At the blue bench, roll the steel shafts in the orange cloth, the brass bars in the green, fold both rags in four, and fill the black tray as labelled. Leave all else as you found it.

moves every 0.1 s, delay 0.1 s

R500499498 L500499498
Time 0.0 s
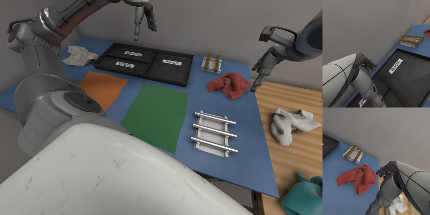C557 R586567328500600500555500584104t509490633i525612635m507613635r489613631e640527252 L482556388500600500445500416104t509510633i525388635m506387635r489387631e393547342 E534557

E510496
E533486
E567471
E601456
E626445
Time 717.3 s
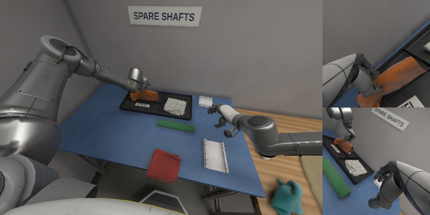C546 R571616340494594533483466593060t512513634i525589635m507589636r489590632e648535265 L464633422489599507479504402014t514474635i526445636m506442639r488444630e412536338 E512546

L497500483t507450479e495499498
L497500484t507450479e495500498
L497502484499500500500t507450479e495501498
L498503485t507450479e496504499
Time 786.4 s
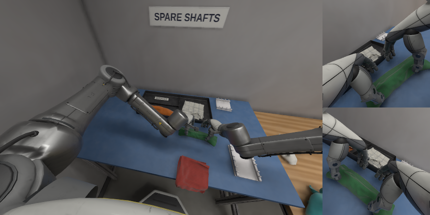C546 R568648340480598505511497599075t511506634i525597635m506597635r488597631e641551279 L545648346518598494454503411071t511493634i525405636m506405635r488404632e446562345 E512546

L499498498
R499498498501500500500 L499498499500500501500
L499498499
R501498498 L500499498
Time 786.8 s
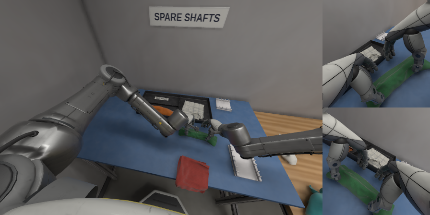C546 R568648339480598506511496599075t511506634i525597635m506597635r488597631e642551278 L545648346517598494454503411071t511493634i525405636m506405635r488404632e446561345 E512546

R503498497500500501500 L501499497501499501500
R506498496 L502498497501499502500
R508497494501500502500 L504498496501499503500
R510497494501500502500 L505498496501499503500e514493500
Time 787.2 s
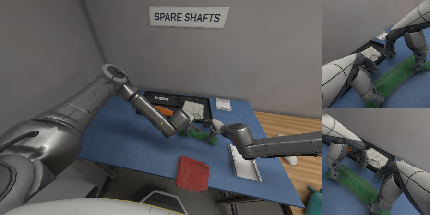C546 R570647338479598506511496599075t511506634i525597635m506597635r488597631e643551276 L546648345515599495455503411071t511493634i525405636m506405635r488404632e448561345 E512546

R511497493501500503500 L505498496501499503500
R511496494501500503500 L505498496501499503500
R511497494501500503500 L505499496501498503500
R510497494501500502500 L505498497501498503500
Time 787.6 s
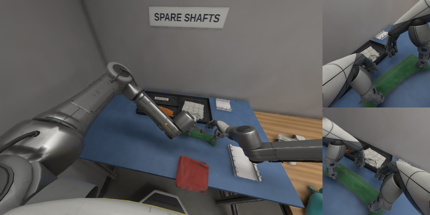C546 R575646336475596508511495599075t511506634i525597635m506597635r488597631e647550268 L549648344511599497457502410071t511493634i525405636m506405635r488404632e455559345 E512546

R510498494501500502500 L505499496501499503500
R508500495 L503500496501499503500
R506502497500500501500 L502503497
R502506497500500501500 L501505498
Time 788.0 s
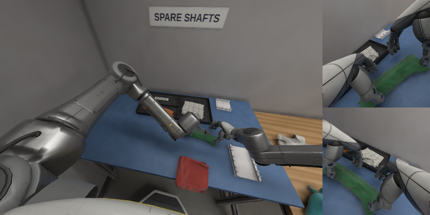C546 R579646335473596508511494599075t511505634i525597635m506597635r488597631e650551263 L551648343507600498458501409071t511493634i525405636m506405635r488404632e459558344 E512546

R500508498 L500506499
R499508499e498507504 L499507499
R499508499e498507504 L500507499
R499508499e498507504 L500507498
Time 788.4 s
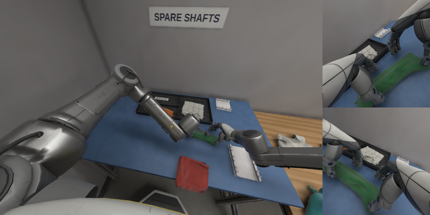C546 R580650334472596509511494599075t511506634i525597635m506597635r488597631e650553263 L551652343507600498458501409071t511493634i525405636m506405635r488404632e460561344 E512546

R499509499 L500507498
R500507499 L499505499
R500504499 L499504499
R499501499
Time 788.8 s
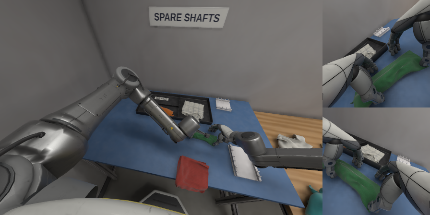C546 R580653334472596509511494599075t511506634i525597635m506597635r488597631e649556263 L551654343507600498458501409071t511493634i525405636m506405635r488404632e461563343 E512546

R498500499
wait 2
R499498499t499497500i500503500m500503500r500503500
R498497498t499492500i500506500m500507500r500507500
R498494498t498490500i500507500r500507500
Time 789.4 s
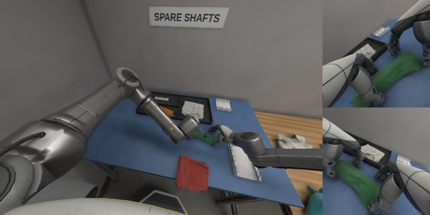C546 R580653334472596508511495599078t511504634i525598635m506598635r488599631e649556263 L552654343507600498458501409071t511493634i525405636m506405635r488404632e461563343 E512546

R498492497t499495500i500504500
R498492497
R498493497t500502500
R498496497
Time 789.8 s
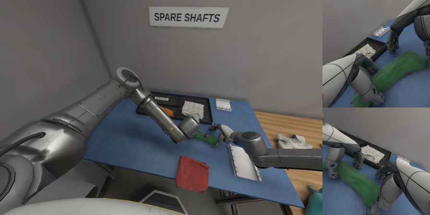C546 R579651333472596509511494599090t510497634i525604635m506603635r488604631e650554263 L552654343507600498458501409071t511493634i525405636m506405635r488404632e461563343 E512546

R498498496
R497500496
R497501497
R497503497
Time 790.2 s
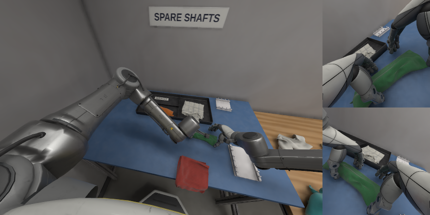C546 R579650332472596509511494599089t510498634i525604635m506603635r488604631e650554262 L552654343507600498458501409071t511493634i525405636m506405635r488404632e461563343 E512546

R498504498
R499504498
R499503499
R499503499
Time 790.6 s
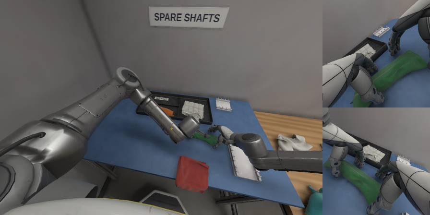C546 R579652332472596509511494599089t510498634i525604635m506603635r488604631e650555262 L552654343507600498458501409071t511493634i525405636m506405635r488404632e461563343 E512546

hold
R499501499
hold
hold
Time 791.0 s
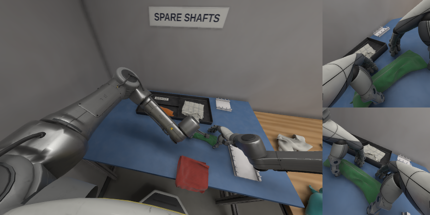C546 R579653332472596509511494599089t510498634i525604635m506603635r488604631e650557262 L552654343507600498458501409071t511493634i525405636m506405635r488404632e461563343 E512546

hold
hold
R498499499
hold
hold
R498499499
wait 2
Rt500501500i500498500m500498500r500498500
Rt501505500i500495500m500495500r500494500
Ri500495500m500495500
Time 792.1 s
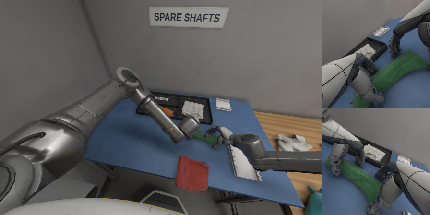C546 R578653331472596509511494599087t510499634i525602635m506602635r488603631e650557262 L552654343507600498458501409071t511493634i525405636m506405635r488404632e461563343 E512546

Rt501504500i500495500m500495500r500494500
Rt501504500i500495500m500495500r500495500
Rt501505500i500495500m500495500r500495500
Ri500495500m500495500r500495500
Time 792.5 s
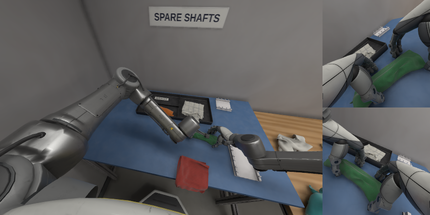C546 R578653331472596509511494599072t511506634i525595635m506595635r488595631e650557262 L552654343507600498458501409071t511493634i525405636m506405635r488404632e461563343 E512546

Rt501505500i500495500m500495500r500495500
Rt501505500i500495500m500495500r500495500
Rt501505500i500495500m500495500r500495500
Rt501505500i500495500m500495500r500495500
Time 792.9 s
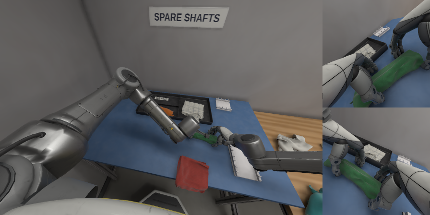C546 R578653331472596509511494599062t512511634i525589635m506589635r488589631e650557262 L552654343507600498458501409071t511493634i525405636m506405635r488404632e461563343 E512546

Rt501504500i500495500m501495500r500495500
Rt501504500i500495500m501495500r500495500
Rt501504500i500495500m500495500r500495500
Rt501504500i500495500m500495500r500495500
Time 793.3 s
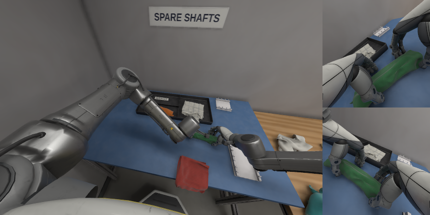C546 R578653332472596509511494599050t513517634i525583635m507582635r488582631e650557262 L552654343507600498458501409071t511493634i525405636m506405635r488404632e461563343 E512546

Rt501504500i500495500m500495500r500495500
Rt501504500i500495500m500495500r500495500
Rt501504500i500495500m500495500r500495500
Rt501504500i500495500m500495500r500495500
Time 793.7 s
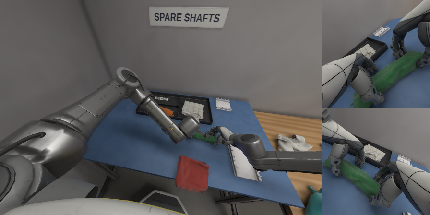C546 R578653332472596509511494599039t514521634i525579636m507576635r488576631e650557262 L552654343507600498458501409071t511493634i525405636m506405635r488404632e461563343 E512546

Rt501504500i500494500m500495500r500495500
Ri500494499m500495500r500495500
Rt501504500i500494499m500495500r500495500
Ri500494500m500495500r500495500
